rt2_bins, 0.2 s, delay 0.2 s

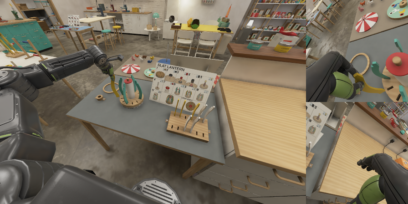R 351 -340 1197, 1 0 -100, 97 -25 1, 96, tips 15 -12 123, 21 106 124, 4 106 125, -13 107 122, -28 104 102. L 583 457 1029, 1 2 -100, -86 -51 -2, 0, tips 16 -38 124, 17 -54 125, 6 -45 63, -10 -43 56, -22 -42 51. Base. Head 17 46. Camera 99 24 1409, 67 21 -72, 30 -96 0

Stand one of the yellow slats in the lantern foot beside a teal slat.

0 128 128 128 128 128 128 0 128 128 128 128 128 128 128 128 128 128 128 128 128 128 128 134 123 125 128 128 128 255 128 128 128 128 128 128 128 128 128 128 128 128 128 128 128 128 128 128 128 128
